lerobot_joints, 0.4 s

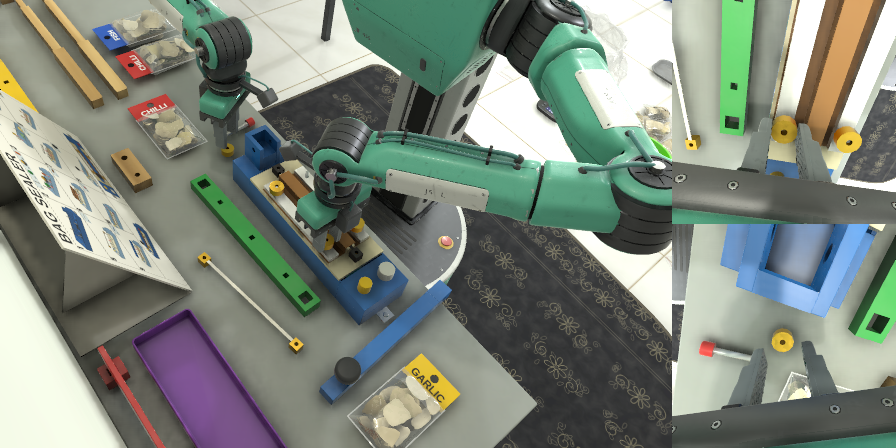R joints 76 38 -83 120 80 -94 148, 472 -117 57, 0 0 -100, 92 39 0, 36. L joints 102 45 -107 114 95 -80 151, 524 196 96, -1 0 -100, -99 10 1, 25. Torso joints 531. Base. Camera 966 497 854, -50 -33 -80, -68 72 13
{"right_j1.pos": 76.3, "right_j2.pos": 37.7, "right_j3.pos": -82.5, "right_j4.pos": 119.7, "right_j5.pos": 79.7, "right_j6.pos": -94.3, "right_j7.pos": 148.2, "right_grip.pos": 33, "left_j1.pos": 102.3, "left_j2.pos": 45.3, "left_j3.pos": -106.9, "left_j4.pos": 113.6, "left_j5.pos": 95.0, "left_j6.pos": -79.5, "left_j7.pos": 150.8, "left_grip.pos": 22, "t1.pos": 531.3, "forward.pos": 0.0, "left.pos": 0.0, "turn_left.pos": 0.0}

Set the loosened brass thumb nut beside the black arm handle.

{"right_j1.pos": 76.3, "right_j2.pos": 37.7, "right_j3.pos": -82.4, "right_j4.pos": 119.8, "right_j5.pos": 79.8, "right_j6.pos": -94.4, "right_j7.pos": 148.2, "right_grip.pos": 33, "left_j1.pos": 103.3, "left_j2.pos": 45.2, "left_j3.pos": -107.5, "left_j4.pos": 113.6, "left_j5.pos": 96.0, "left_j6.pos": -79.3, "left_j7.pos": 166.1, "left_grip.pos": 0, "t1.pos": 530.5, "forward.pos": 0.0, "left.pos": 0.0, "turn_left.pos": 0.0}
